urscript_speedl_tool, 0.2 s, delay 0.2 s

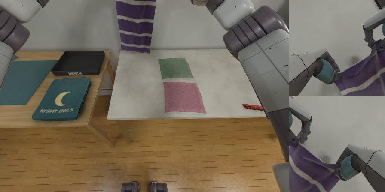R 52 98 885, -8 84 54, -11 -55 83, 0, tips 19 52 151, 26 68 154, 6 67 154. L -149 90 882, 8 83 55, -11 55 -82, 0, tips 19 -51 152, 28 -70 155, 5 -66 154. Base. Head 0 54. Camera 623, 0 81 58, 100 0 0

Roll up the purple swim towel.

speedl(in_tool([0.002, -0.058, 0.046, 0.00, 0.00, 0.00]), a=5) # right
rq_move(255) # right
set_thumb([0.000, 0.000, 0.000]) # right
set_index([0.000, 0.000, 0.000]) # right
set_middle([0.000, 0.000, 0.000]) # right
speedl(in_tool([0.005, 0.055, 0.047, 0.04, 0.01, 0.00]), a=5) # left
rq_move(255) # left
set_thumb([0.000, 0.000, 0.000]) # left
set_index([0.000, 0.000, 0.000]) # left
set_middle([0.000, 0.000, 0.000]) # left
set_base([0.000, 0.000, 0.00])
set_head([0.00, 0.00])
